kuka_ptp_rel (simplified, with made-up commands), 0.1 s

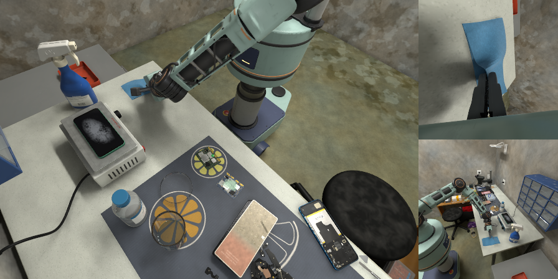R joints -40 74 -43 99 -9 34 29, 554 -96 5, -3 -77 -64, -2 -64 77, 2. Torso joints 129. Camera 805 465 579, -40 -37 -84, -74 66 7

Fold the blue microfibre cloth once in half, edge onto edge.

PTP_REL {A1 0.06, A2 0.04, A3 0.03, A4 -0.10, A5 0.00, A6 0.06, A7 -0.03}
GRIP(14.1)
